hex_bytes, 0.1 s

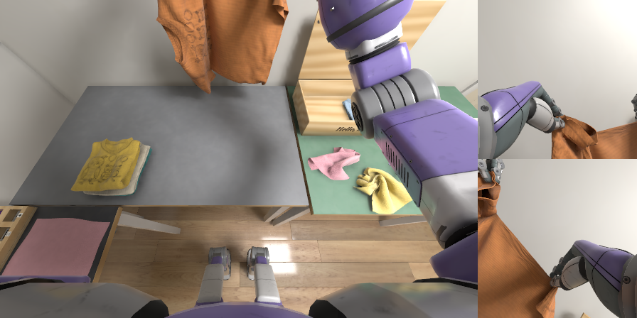R 95 124 591, -8 83 56, -11 -56 82, 0, tips 15 40 125, 22 52 126, 5 50 125, -13 47 122. L -151 29 593, 49 75 45, -12 56 -82, 0, tips 15 -38 125, 21 -51 126, 6 -49 126, -12 -47 122. Base. Head 0 62. Camera 571, 0 88 47, 100 0 0

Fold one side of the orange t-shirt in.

8008047FD800800800FFF8008008008008008008008008008008008007FC7F57FE800800800FE8800800800800800800800800800800800800800800800800800
